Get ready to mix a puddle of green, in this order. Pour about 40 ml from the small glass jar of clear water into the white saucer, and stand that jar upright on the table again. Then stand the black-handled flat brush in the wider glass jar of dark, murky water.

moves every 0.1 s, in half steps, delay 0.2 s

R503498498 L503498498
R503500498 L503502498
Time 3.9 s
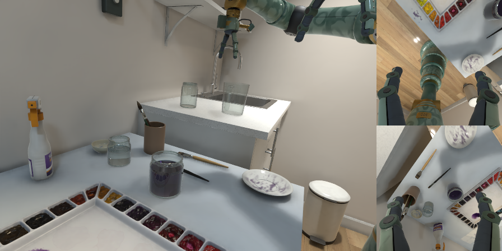C516 R527488408501600500527500404083t500451596i500549597e584455434 L543482322500600500473500596083t500550596i500451597e575448268

R503508498e496514498 L503508498e497514502
R503518498e494530499 L503518498e497526502
R502528499e494540499 L502528499e497536502
R502534499e494546499 L502536499e494544502
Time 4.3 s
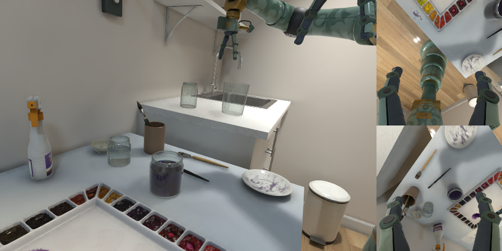C516 R527490408501600500527500404083t500450596i500549597e584458434 L543484322500600500473500596083t500550596i500451597e574450268

R504542499e494550499 L503544498e496550501
R504552499e497554499 L503552498e494554499
R503556498e496556501 L503556498e494558499
R503548498e494552499 L504548499e493554500
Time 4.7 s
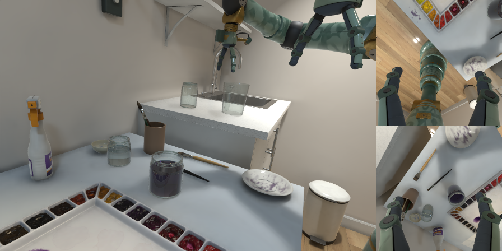C516 R527500408501600500527500404083t500450596i500549597e583469434 L543494322500600500473500596083t500550596i500451597e574461267

R503540498e494548499 L503542498e496548501
R503542498e494548499 L503544498e496548501
R503544498e494550499 L503546498e493550500
R502544499e494550499 L502544499e494550502
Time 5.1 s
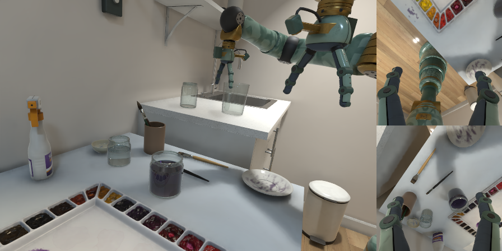C516 R527510408501600500527500404083t500450596i500549597e583480434 L543504322500600500473500596083t500550596i500451597e573471267

R502544499e494548499 L502544499e493550500
R503540498e494546499 L504540499e493548500
R504540499e494546499 L504542499e493548500
R504542499e494548499 L503544498e493548500
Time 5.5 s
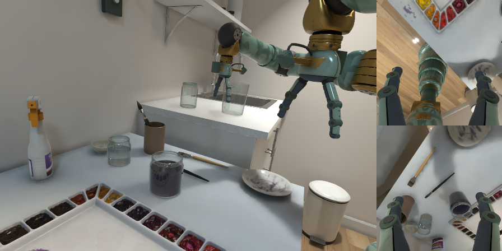C516 R527520408501600500527500404083t500450596i500549597e583490434 L543514322500600500473500596083t500550596i500451597e571482267

R502544499e494550499 L503544498e493550500
R502546499e493550497 L503544498e493552500
R503544498e494548499 L502544499e493550500
R503544498e494548499 L502544499e493550500
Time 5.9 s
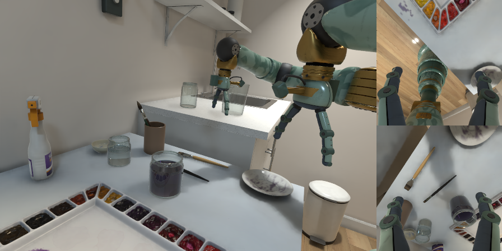C516 R527530408501600500527500404083t500450596i500549597e582501434 L543524322500600500473500596083t500550596i500451597e570492266

R503542498e494548499 L504544499e493550500
R504544499e494548499 L504544499e492550498
R504542499e494548499 L503542498e492550498
R502544499e494548499 L503544498e492552498
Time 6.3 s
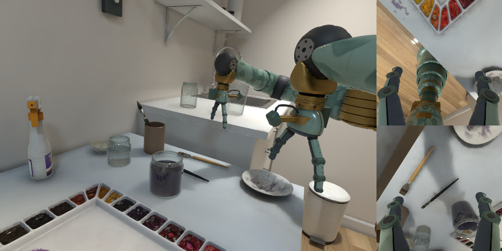C516 R527539408501600500527500404083t500450596i500549597e582511434 L543534322500600500473500596083t500550596i500451597e569503266

R502540499e493548497 L503542498e490550500
R503532498e493546497 L503534501e491546501
R504524499e494536499 L503524501e492536503
R503514501e494520499 L503514498e496522501
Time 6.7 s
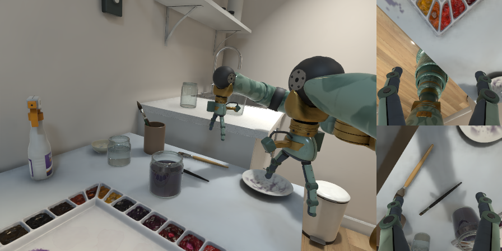C516 R527548408501600500527500404083t500450596i500549597e582521434 L543542322500600500473500596083t500550596i500451597e567513265

Re496508498 L503504498
R503500498
hold
hold
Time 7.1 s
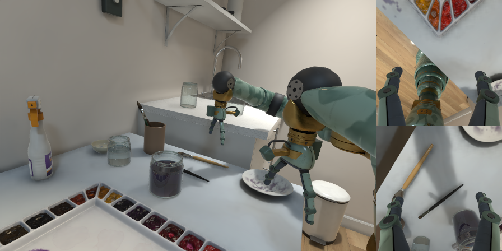C516 R527550408501600500527500404083t500450596i500549597e582524434 L543544322500600500473500596083t500550596i500451597e566516265

R501498497503496501500
R497496495506492501500
R491492494510486500500
R487490495513480501500
R483490492518474502500
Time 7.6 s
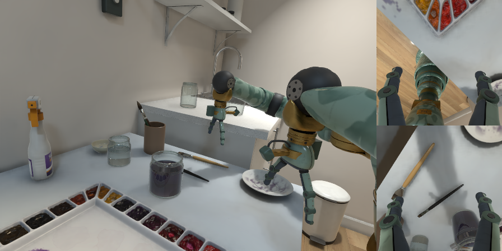C516 R526549407500600504532504405083t500450596i500549597e580524434 L543544322500600500473500596083t500550596i500451597e566516265

R478488489523468501500
R474484486526460502500
R471482486528456502500
R469482487531456503500e464494479
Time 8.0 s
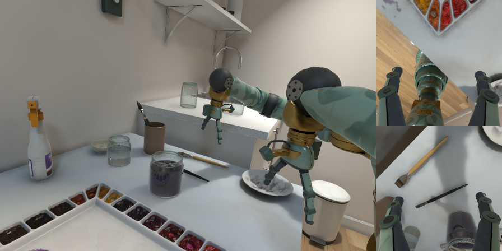C516 R521547406496598519553518417083t500450596i500549597e573524430 L543544322500600500473500596083t500550596i500451597e566516265

R469482487531456503500e469488480
R471482486530454501500e470484481
R472482488530454501500
R470482489531454503500
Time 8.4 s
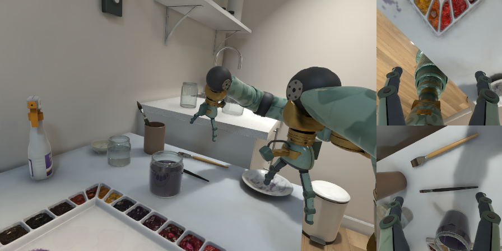C516 R513543403486592537576534445083t500450596i500549597e567522426 L543544322500600500473500596083t500550596i500451597e566516265

R469482487531454503500
R469482487530454501500
R472482488530456501500
R472482488529456504500
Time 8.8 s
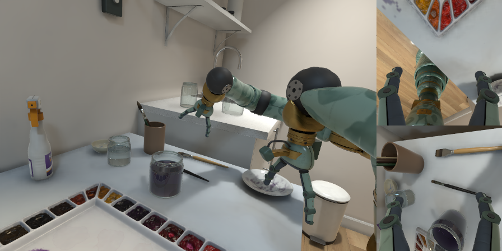C516 R506540401469582549588544482083t500450596i500549597e563521423 L543544322500600500473500596083t500550596i500451597e566516265

R470484489529454504500
R469486490530454501500
R470490491530454501500
R468496495531454503500
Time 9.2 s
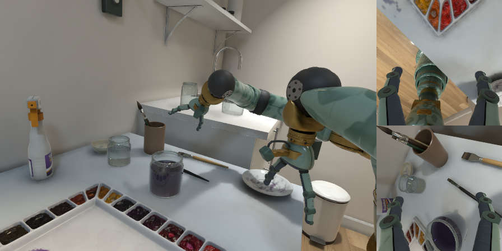C516 R499536399451570552587545522083t500450596i500549597e562521422 L543544322500600500473500596083t500550596i500451597e566516265

R467504501531456503500
R465516505530456501500
R464524508530456501500
R466526511526460502500
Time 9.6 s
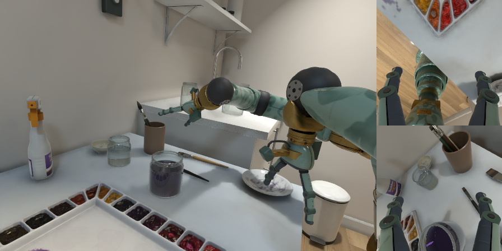C516 R491538399433558547573537558083t500450596i500549597e564522424 L543544322500600500473500596083t500550596i500451597e566516265

R469528511523464501500e512504511
R471530510521468503500e509482506 Le497502502
R471532510521468503500e506464501 Le497502502
R471532515521468503500e501462494
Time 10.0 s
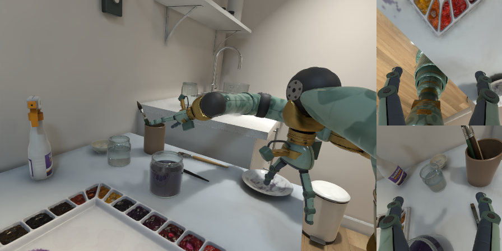C516 R483544401421549537553525581083t500450596i500549597e566522426 L543544322500600500473500596083t500550596i500451597e566516265

R470534516523466501500e496466491
R470536516523466501500e489476488
R471534517522468500500e487488487
R477530513519472499500e484494487
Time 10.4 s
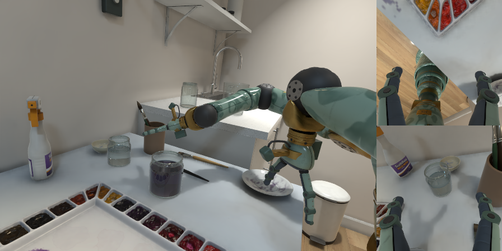C516 R476551405413543524531511594083t500450596i500549597e567515425 L543544322500600500473500596083t500550596i500451597e566516265

R484522508514478500500
R489514505510484500500
R495508503506492501500
hold
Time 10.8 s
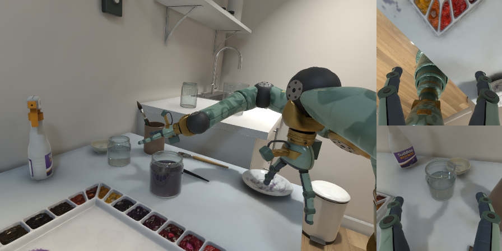C516 R471556407410541513515501599083t500450596i500549597e565515424 L543544322500600500473500596083t500550596i500451597e566516265

R502498499
hold
hold
hold
hold
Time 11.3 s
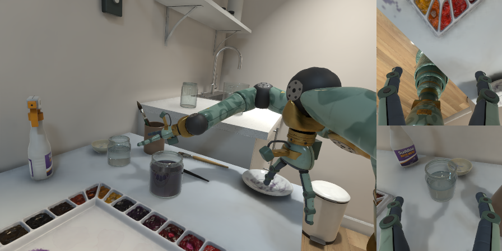C516 R471557407410541513514500599083t500450596i500549597e565515423 L543544322500600500473500596083t500550596i500451597e566516265

R505494497
hold
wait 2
R497504502
R488512503500498500500
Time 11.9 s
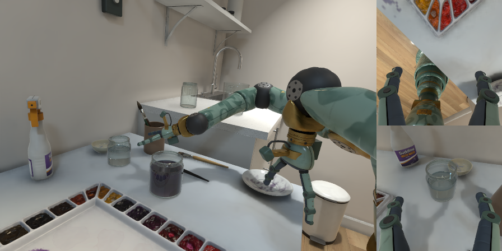C516 R471556407410541513514500599083t500450596i500549597e565515424 L543544322500600500473500596083t500550596i500451597e566516265

R475522505
R464532508
R456540510
R453540510501498502500
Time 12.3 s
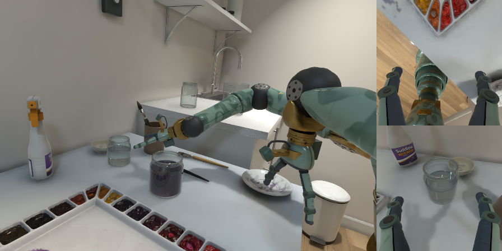C516 R465562408409541512513500599083t500450596i500549597e560517420 L543544322500600500473500596083t500550596i500451597e566516265

R453534510
R455526509
R462518504
R470514501
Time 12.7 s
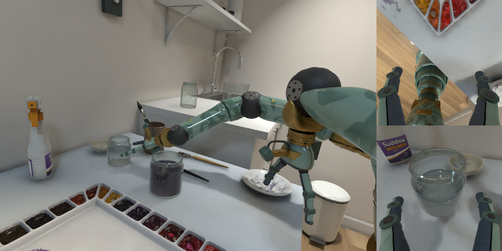C516 R455570411409540511512500599083t500450596i500549597e551524410 L543544322500600500473500596083t500550596i500451597e566516265

R479508502
R490502500
R499498498500500500500
hold
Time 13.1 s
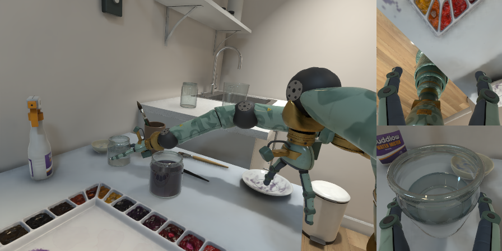C516 R449572411409540511512500599083t500450596i500549597e547529403 L543544322500600500473500596083t500550596i500451597e566516265

hold
Rt500504500i500495500
Rt500505500
hold
Rt500504500i500496500
Rt500504500i500496500
Ri500496500
Rt500503500i500496500
Rt500505501i500490501
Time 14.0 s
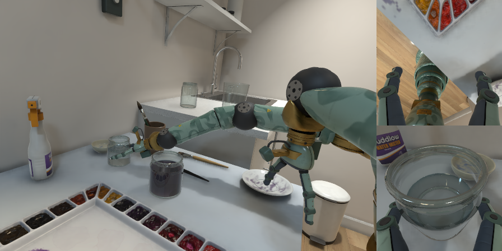C516 R449572411409540511512500599073t500458596i500542597e547529403 L543544322500600500473500596083t500550596i500451597e566516265

Rt500522501i500466498
Rt500537495i500447484
R504496499t500541492i500443478
R506490498500504500500t500542490i500444476
R508484497500508500500i500444475
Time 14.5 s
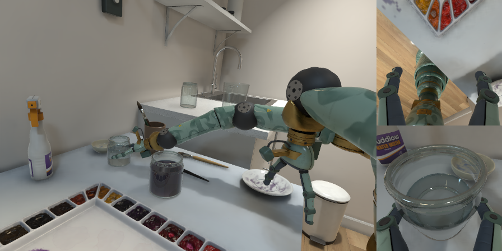C516 R449572411409540511512500599068t500460597i500539597e547529403 L543544322500600500473500596083t500550596i500451597e566516265

R511472495500512500500i500443475
R515462494500518500500
R525454495500524500500
R537456494499530498500
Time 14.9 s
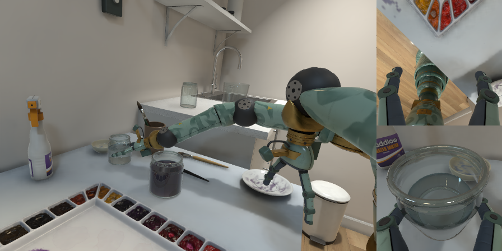C516 R450569411410541517519500598067t500462597i500540597e547522403 L543544322500600500473500596083t500550596i500451597e566516265

R553462496497534495500e521468527
R565468497495536493500e526484538
R578476498496536491500e531492542
R587484499495536489500e531504542
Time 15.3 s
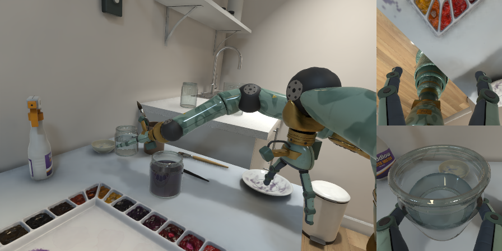C516 R458561410417543536540501591067t500462597i500541597e551515409 L543544322500600500473500596083t500550596i500451597e566516265

R593490502495536489500e529512539
R596494502493536490500
R598496501492536488500
R597496500492538488500
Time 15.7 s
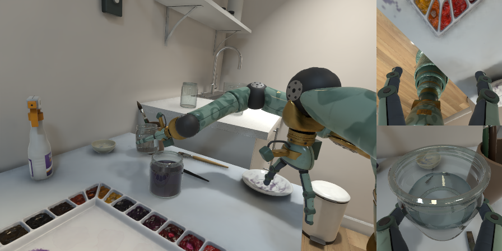C516 R477559411433551554563500578067t500463597i500541597e559516418 L543544322500600500473500596083t500550596i500451597e566516265

R590496494493538490500e517510518
R585498490493538493500
R580500482493538493500
R577498474491538494500
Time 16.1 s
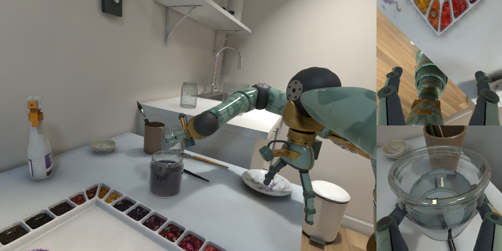C516 R497559411454559566581498559067t500463597i500541597e563517423 L543544322500600500473500596083t500550596i500451597e566516265

R570500464491538497500
R565500461492538498500e484488484
R561500458490538500500e481486479
R562500456490538500500
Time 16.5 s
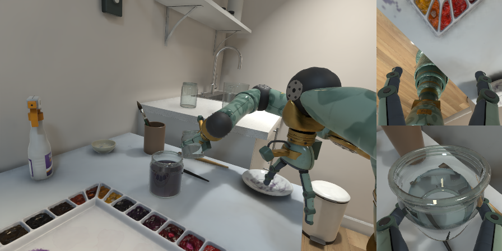C516 R512559405475565572594498535067t500463597i500541597e562516421 L543544322500600500473500596083t500550596i500451597e566516265

R562500456490538500500e480486477
R562500456492538498500e480476475
R562500456492538498500e482476474
R562502456490538500500e485486479
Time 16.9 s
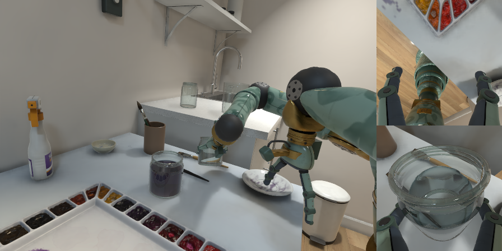C516 R525560396495570571600499508067t500463597i500541597e559513417 L543544322500600500473500596083t500550596i500451597e566516265

R562500456490536500500
R562500456490536500500
R560500457490538500500
R560500457490538500500
